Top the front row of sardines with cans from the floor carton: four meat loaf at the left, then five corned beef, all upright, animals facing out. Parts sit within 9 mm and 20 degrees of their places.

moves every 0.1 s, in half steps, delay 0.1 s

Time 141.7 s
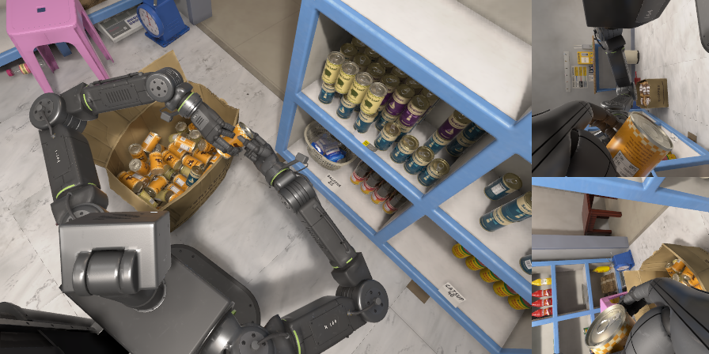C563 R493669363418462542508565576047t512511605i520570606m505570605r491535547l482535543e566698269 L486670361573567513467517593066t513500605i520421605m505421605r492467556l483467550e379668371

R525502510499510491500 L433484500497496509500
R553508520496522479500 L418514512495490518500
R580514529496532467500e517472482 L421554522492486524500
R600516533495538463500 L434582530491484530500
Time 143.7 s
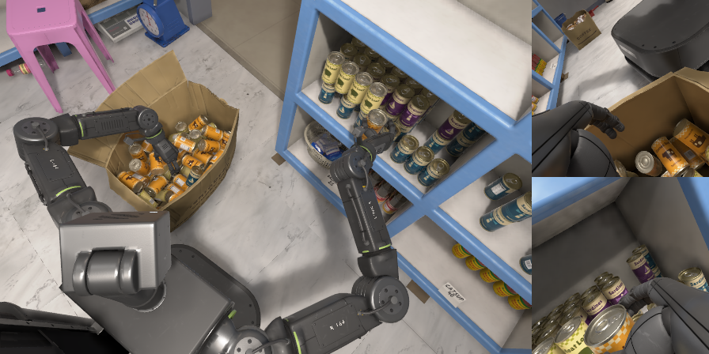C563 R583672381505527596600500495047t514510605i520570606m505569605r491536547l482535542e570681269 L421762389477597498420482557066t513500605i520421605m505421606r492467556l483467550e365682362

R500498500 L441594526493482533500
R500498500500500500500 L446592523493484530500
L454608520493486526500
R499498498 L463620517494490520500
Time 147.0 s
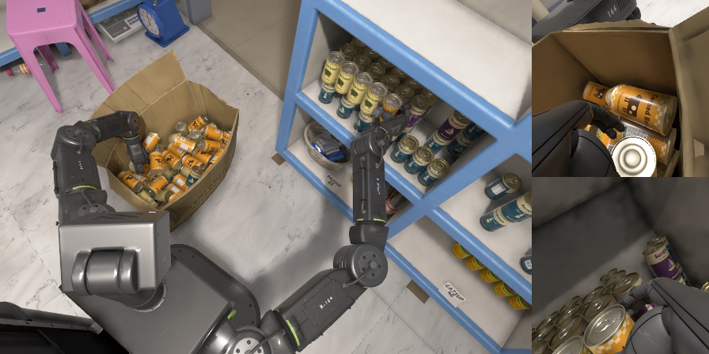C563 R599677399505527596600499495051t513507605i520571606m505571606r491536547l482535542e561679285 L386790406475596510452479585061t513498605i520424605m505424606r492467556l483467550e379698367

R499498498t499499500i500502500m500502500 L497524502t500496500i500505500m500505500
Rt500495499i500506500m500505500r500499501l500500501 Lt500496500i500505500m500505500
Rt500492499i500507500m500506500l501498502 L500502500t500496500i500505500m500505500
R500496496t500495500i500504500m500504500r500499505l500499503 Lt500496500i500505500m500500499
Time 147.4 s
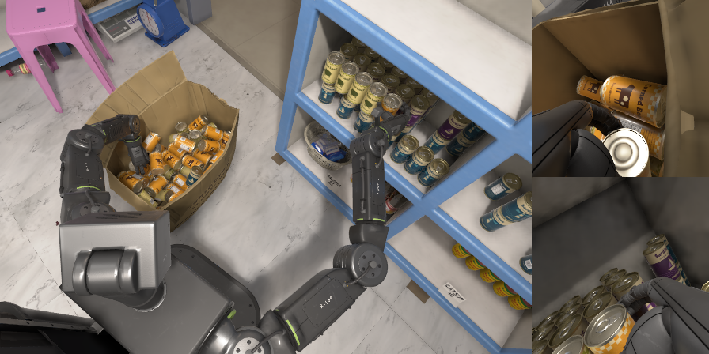C563 R599677399505527596600499495061t513503604i520577606m505576606r492535547l482534543e561679286 L385793406475596511452478585051t513494605i520430605m505429606r492467556l483467550e381700367

R499496484t500499501i500499500m500501500r500499504l501498504 Lt499500500i500505500
R496494467m500499500l500499505 Lt500494500i499503500m500504499r500500499l500500499
R486494445t500502500r500500504 Lt501480498i499509499m500511499r500500498l500500498
R466492429t500496500i500505500m500504500r500500504 Lt503467493i498515498m500516497r500500497
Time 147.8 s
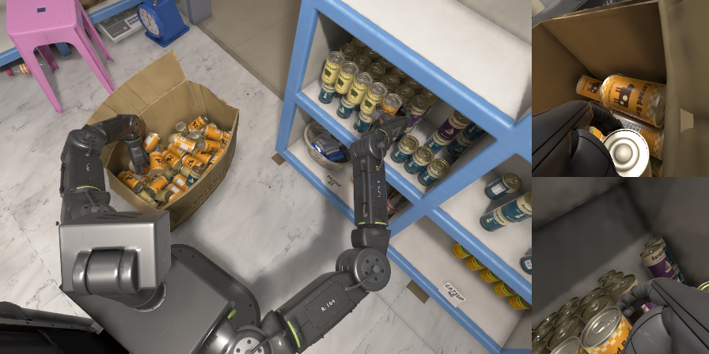C563 R598676395505527596600499495062t512502605i520576606m505576606r492534552l482532549e564680281 L385793406475596511452478585048t513492605i520432605m505430605r492467555l482467549e381701367

R436492415500492500500m500505500r500499502e544510413 Lt503465491i498517497m500517496l500500498
R410490408497482499500r500500501l501500501 L502494499t503465490i498519496m499519495r500500497l500500498
R391488411494462499500r500500501 L503482498
R384484420493444500500 L506466494r500500498l500500498
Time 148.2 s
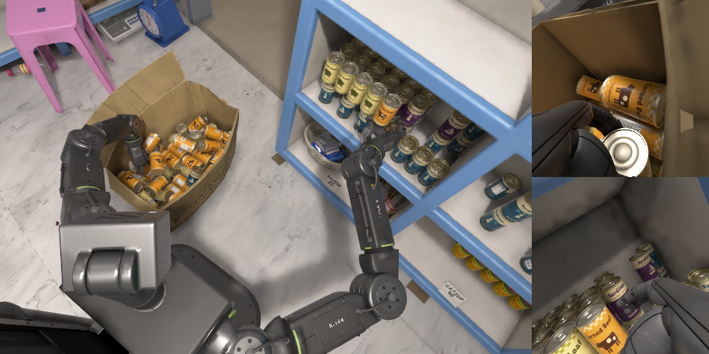C563 R585675381498527596600499503071t512497605i520581606m505581606r492534555l482532550e571682266 L385793406475596510452478585046t513490605i520432605m505430605r492467552l482467547e381700367

R392480431492428498500e527472402 L506446491r500500498
R403476441490420499500 L508426490e455442493
R419474448492424498500 L508392490506500498500r500500498l500499498
R434474452493432500500 L507358493515498497500
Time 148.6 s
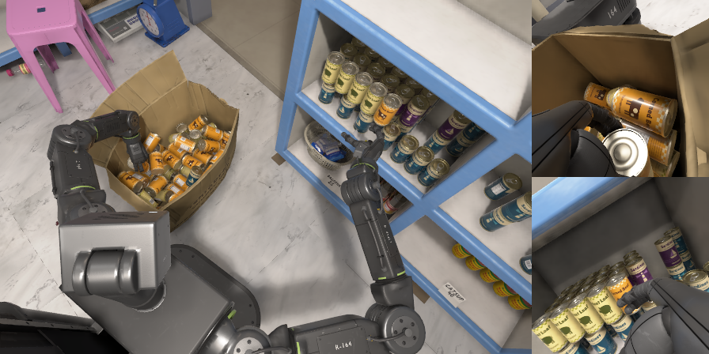C563 R566672370459533585590499543072t512497605i520581606m505581606r492534556l482532550e575676251 L387782405475596512453477585046t513490605i520432605m504431605r492467550l482466545e373691365

R457480466497454499500 L505340492528496496500
L502338492543494494500r499499499l500499499
L499340491555492493500
L499340491562490493500
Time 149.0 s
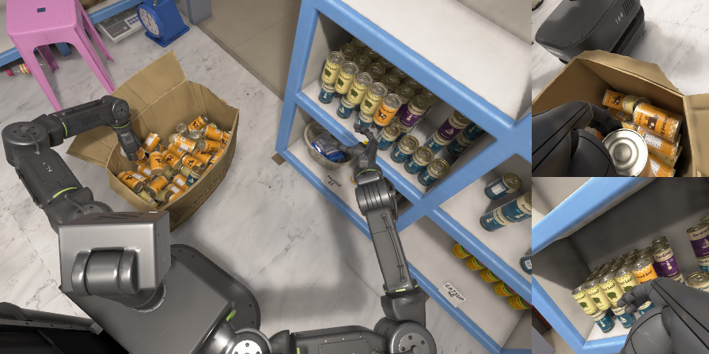C563 R560670366444534575580500560072t512497605i520581606m505581606r492534556l482532550e575673246 L387755405477592532450461577046t513490605i520432605m504431605r492466548l482465544e355677352

L500348493559490493500e426466395
L498366494551492494500t501466490r500499499l500500499e446486411
L498410497533496496500e468498442
L499454498518498498500e487498473
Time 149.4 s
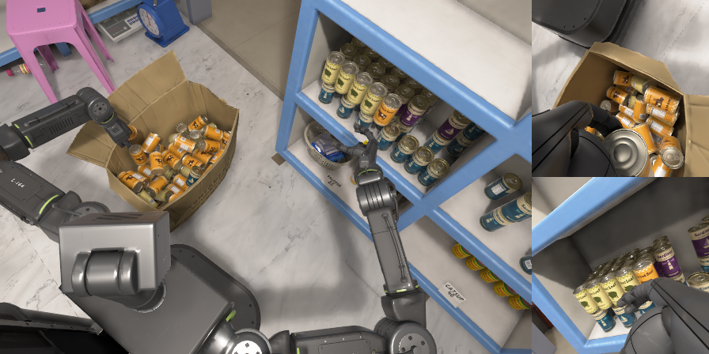C563 R560669366443534575580500560072t512497605i520581606m505581606r492534556l482532550e575673246 L387732404477579557445441559046t512490604i520432605m504431605r491465547l482465543e344673336

hold
hold
Lm501519495r500499500
hold
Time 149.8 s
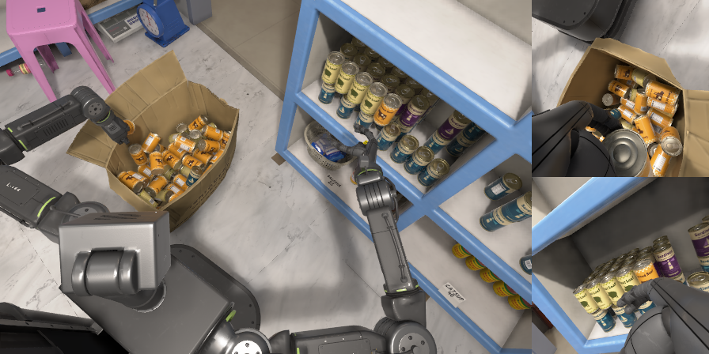C563 R560670366443534575580500560072t512497605i520581606m505581606r492534556l482532550e575673246 L387730405477577559444440557046t512490604i520433605m505431605r492465547l481465543e343672335

R497498499499502506500 L516488499502504496500
R491494504493502514500 L546472501508512490500
R484490508489504524500 L577456501512520485500
R479488511486506530500 L595446501515524483500
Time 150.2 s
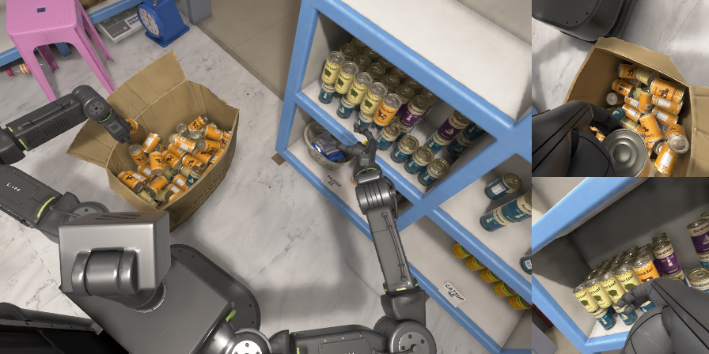C563 R559669367442533575580507559072t512497605i520581606m505581606r492534556l482532550e575672248 L393727405484576563445440558046t512491604i520433605m506431605r492464547l481465543e344672336

R477488512486508533500 L605440501519526481500
R475486513484508534500 L613434501519528478500t504465491m499519495
R473484513483508537500 L620428502521530477500
R469484515482508538500 L627422497522532474500
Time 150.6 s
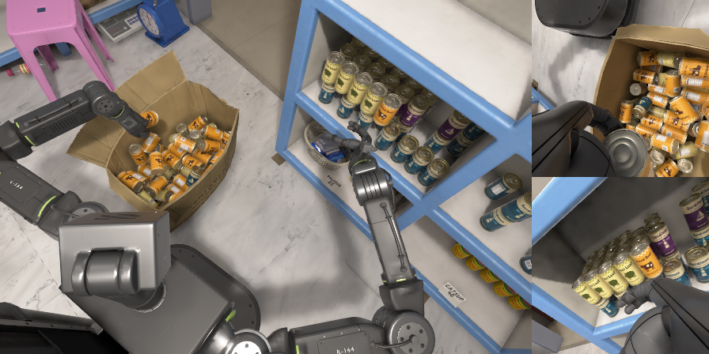C563 R555667369439528575579529554072t512497605i520581606m505581606r492534556l482532550e575670253 L413716406503570572448440561046t512491604i520433605m505431605r492464547l481465543e347673341

R466482514481508541500 L635416496523534473500
R463482517480508543500 L643410494525538472500
R461480518480508546500 L648404490527540471500
R460478516478510547500e487476539 L652400488526540469500
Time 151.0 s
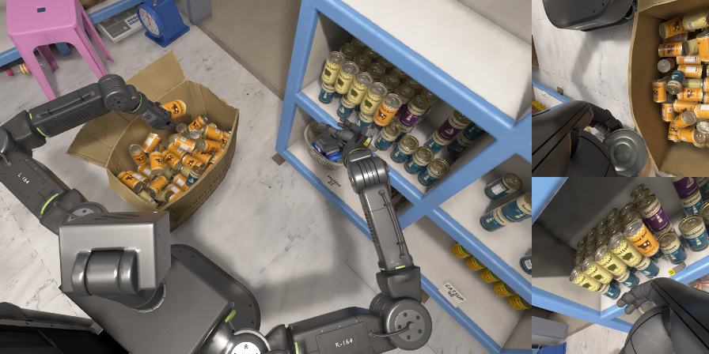C563 R549664372437520575571554545072t512497605i520581606m505581606r492534556l482532550e573668259 L437701405528557577451439563046t513491604i520433605m505431605r492464547l481465543e353672350

R459476517478510547500 L654398484526540469500
R458474515478510547500 L650398482526540469500e574486567
R458476515480508546500 L646398480527538471500e576478563
R459474514480508543500 L641400479527536471500
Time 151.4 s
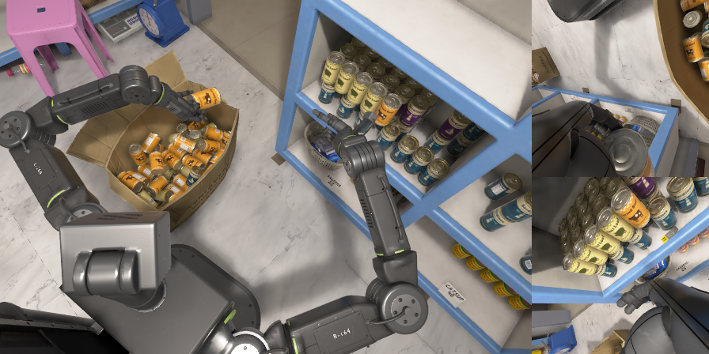C563 R542659376437512576555577533072t512497605i520581606m505581606r492534556l482532550e571664266 L464684403554539574456438565046t513491604i520433605m505431605r492464547l481465543e365671362

R461476513481508541500 L632406477525536472500
R461476513483508540500 L622412476523534473500
R463476512483508537500 L614416477522532474500
R466476510485508536500 L606420477520528475500
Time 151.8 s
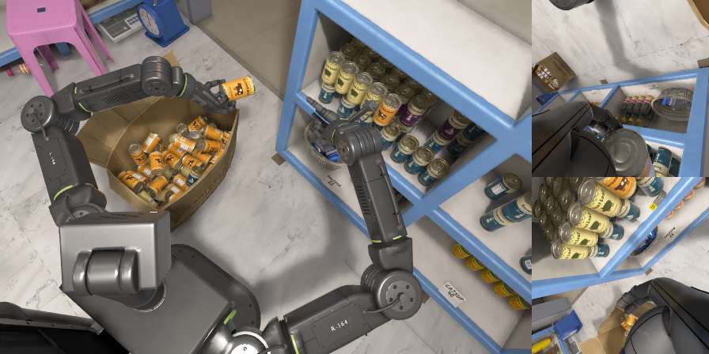C563 R535656378438506578536591521072t512497605i520581606m505581606r492534556l482532550e568662272 L486669399573521566459436565046t513491604i520433605m505431605r492464547l481465543e379668370

R469476511486506533500 L597424478518526476500
R470478509486506530500 L590428478518526479500
R477482508489504524500 L571442481515520483500e556484517
R484488505494502516500 L544464486510512489500e534488509
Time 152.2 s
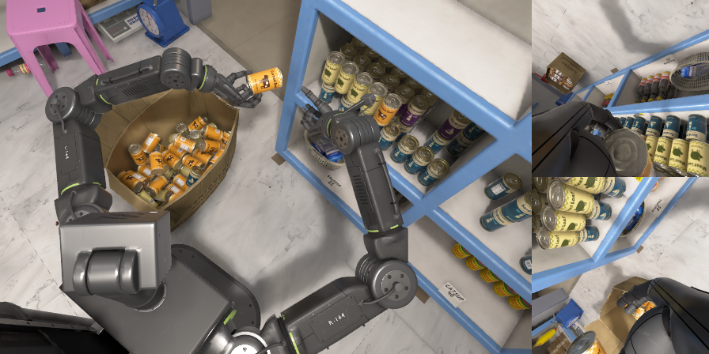C563 R530652380440502580519597512072t512497605i520581606m505581606r492534556l482532550e566660276 L502656395583506555462434565046t513491604i520433605m505431605r492464547l481465543e391665375

R493494500497502507500 L517484494
hold
hold
hold
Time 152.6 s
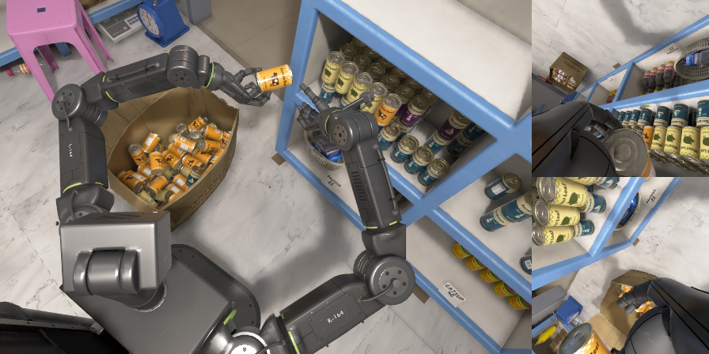C563 R529651381441501581516598511072t512497605i520581606m505581606r492534556l482532550e565660277 L504654394584503554461434564046t513491604i520433605m505431605r492464547l481465543e393665375

R482500521498496501500
R464500544496494500500
R448500564496492500500
R447500565t500501500i500499500m500498500
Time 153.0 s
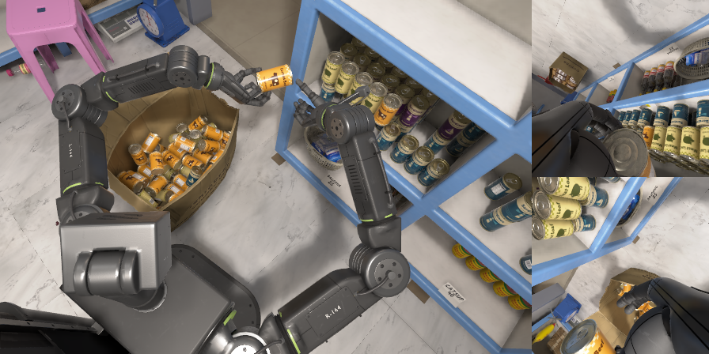C563 R525652387439502579516598509072t512497605i520581606m505581606r492534556l482532550e561659283 L504654394584503554461434564046t513491604i520433605m505431605r492464547l481465543e393665375

R451500557t500503500i500496500m500496500
R461500546m500496500
R473500529t500503500i500497500m500496500e473488529
Rt500503500i500497500m500495500
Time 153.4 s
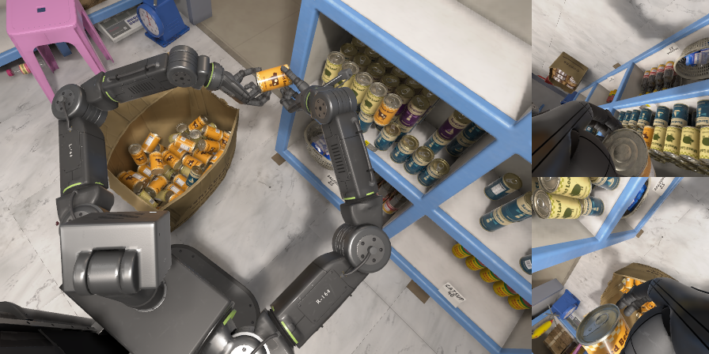C563 R518652396438503578516598509064t513501605i520577606m505577606r492534556l482532550e554657292 L504654395584503554461434564046t513491604i520433605m505431605r492464547l481465543e393665375

Ri500497500m500495500
R501498497500500500500t500502500i500497500m500495500
Rt500502500i500497500m500495500
Rt500502500i500497500m500495500
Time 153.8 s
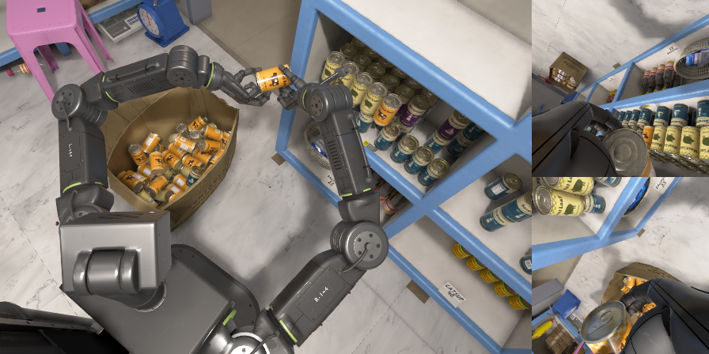C563 R517652396438503578516598509057t513503605i520574606m505571606r492534556l482532550e554657292 L504654394584503554461434564046t513491604i520433605m505431605r492464547l481465543e393665375

Rt500502500i500496500m500499500
Rt500502500
Rt500502500i500496500
Rt500502500i500496500 Lt501473494i499514498m500514496
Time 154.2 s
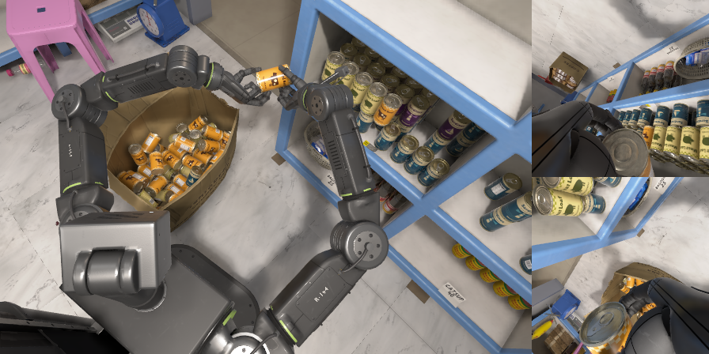C563 R517652396438503578516598509052t513506605i520570606m505571606r492534556l482532550e554657292 L504654394584503554461434564046t513491604i520433605m505431605r492464547l481465543e392665375

Rt500503500i500501500 Lt500491499i500505499m500505499
Lt500501500i500499500m500499500
Rt500505500i500497500m500496499 Lt500501500m500499500
Rt501517498i499488499m500489498r500500498l500500498 Lt500501500i499498500m500498500
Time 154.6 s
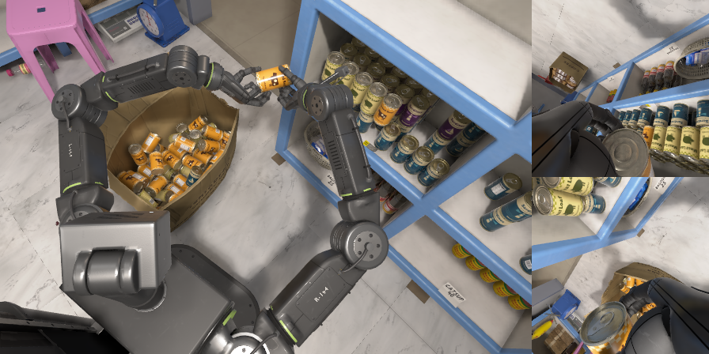C563 R517652396438503578516598509051t513507605i520571606m505571606r492534556l482532550e554657292 L504654394584503554461434564050t513493604i520431605m505429605r492464547l481465543e392665375

Rt502529494i499482497m500483496 Lt500501500i500498500m500498500
Rt502532492i498482496m500483495r500500497l501500498 Lt500506500i500495500m500495500r500501501l500500501
Rt503534491i498480496m499481495l501500498 Lt500509500i500490500m500490500r500502503
Rr500500498 Lm500492500r500501505l501502504
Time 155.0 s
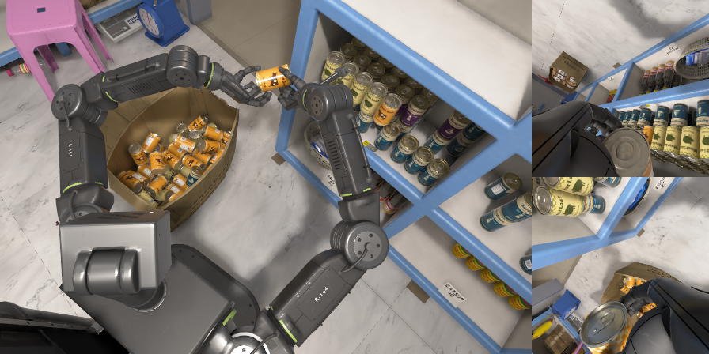C563 R517652396438503578516598509047t512509605i520568605m505569605r492534553l483532548e554657292 L504654394584503554461434564062t513499604i520425605m505423605r492465548l481465543e392665375

Rr500500498l500500498 Lt500503500i500496500m500497500l501503504
Rr500500498l500500498 Li500499500r500500502l501501504
Lr500500502l500500503
Rr500500498l500501498
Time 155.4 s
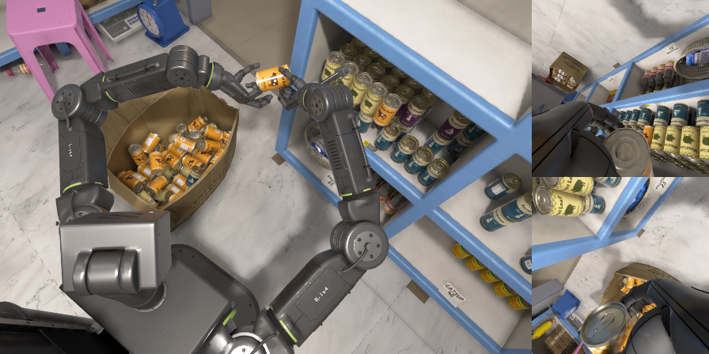C563 R517652396438503578516598509047t512509605i520568605m505569605r492533550l482533545e554657292 L504654394584503554461434564069t513502604i520420605m505420605r492466553l482467548e392665375

Lr500500502
Lr500500502l500500501
Rt504534491r500501498l500501499
L495500496t500498500i500501500
L475500483t500494501i500503501m500503500
R505500497501500497500 L448504471497498499500t499499500i500501500m500501500
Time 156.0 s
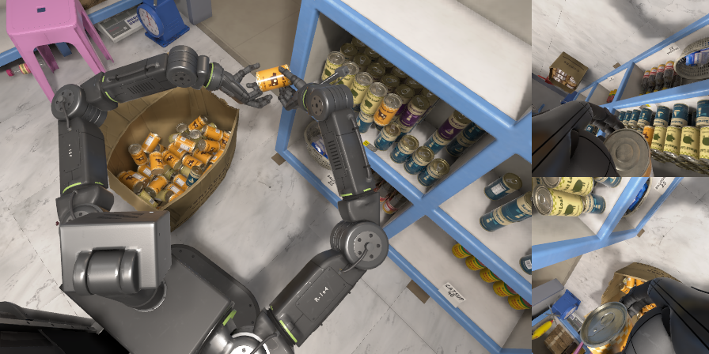C563 R517652396438503578516598509047t512509605i520568605m505568605r492534548l482534543e554657292 L503654394584503554461434564066t513500605i520421605m505421605r492466555l482467550e391665375

R531512489501504483500r499501499l500501499 L420526471490488499500
R561528480503508467500 L401552483481476500500
R590542471505510452500 L404576502474468500500t500501500
R608548464505512442500 L416586518469462501500
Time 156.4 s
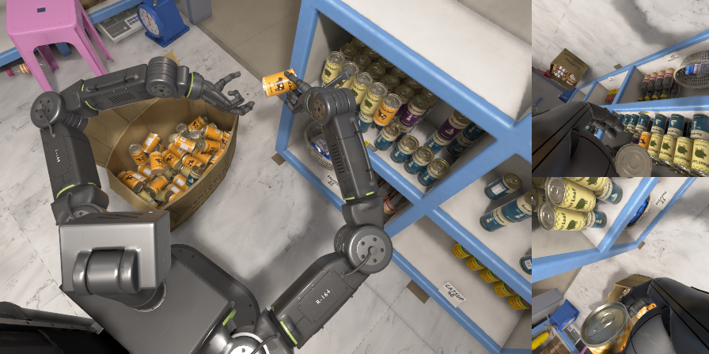C563 R526656394442511580531595510047t512509605i520568605m505568605r491535547l482535542e557657288 L488662391578507562453440565066t512500605i520421605m505421605r492466555l482467550e376668369

R626550460505514433500 L426596529465460501500
R640550455504516429500e542498433 L426602533463456502500
R648548450505518423500e540496429 L421610536462454500500
R651544446505518419500e537498429 L415616538460450500500
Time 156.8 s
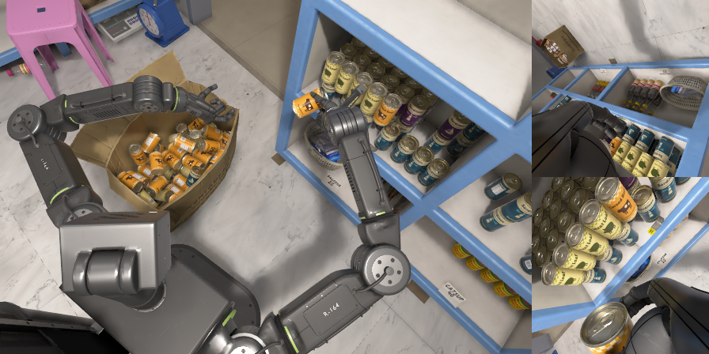C563 R549666387457529586567574508047t512509605i519568605m505568605r491535547l482535542e564657277 L475679397560522577437453562066t512500605i520421605m505421605r492466555l482467550e365672362

R650536444505518419500e534506431 L408626538458446501500
R645528445506518420500e530512436 L403632534455444500500
R635522447505516426500e524512442 L397638533453442501500
R620516449505514430500 L395642532452442500500
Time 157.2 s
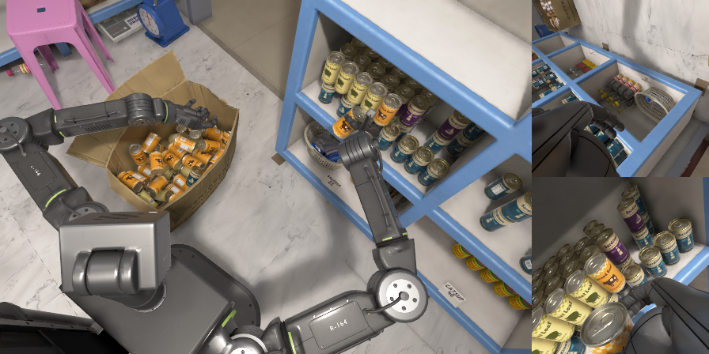C563 R574672378483541590594535502047t512509605i519568605m505568605r491535547l482535542e570658265 L458702404534543584419468549066t512500605i520421605m505421605r492466555l482467550e356674354

R606512454505514437500 L392644529452442500500
R590508459505512445500 L391644527453442501500
R558504472502508463500 L393640521453442501500
R529500486 L396636519453442501500
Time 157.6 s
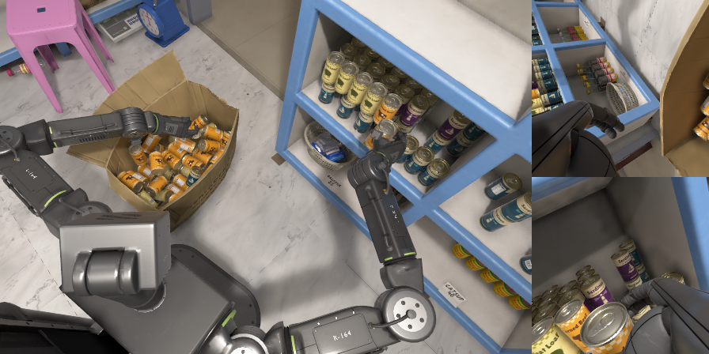C563 R591674371503541591600503496047t512509605i519568605m505568605r491535547l482535542e573661258 L439728409507565575406479527066t512500605i520421605m505421605r492466555l482467550e352675349

R508498495501502494500 L403630515456444502500
L408624512458448501500
L414616507462452500500
L418608505465454501500
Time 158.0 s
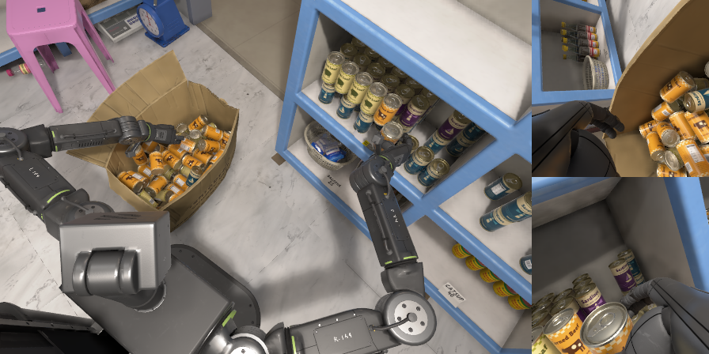C563 R592674371505541591600500495047t512509605i519568605m505568605r491535547l482535542e573662257 L422750411486582555402483501066t512500605i520421605m505421605r492466555l482467550e352676349

L426600503467458500500
L432598501469460501500
L441608500472466501500
L451618501477472501500
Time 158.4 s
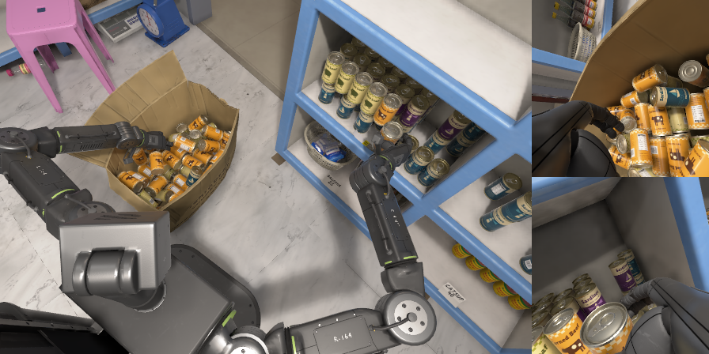C563 R592674371504541591600500495047t512509605i519568605m505568605r491535547l482535542e573662257 L409769411475591534404481481066t512500605i520421605m505421605r492466555l482467550e355679352

L467590500486482500500
L483548499494490502500
hold
hold
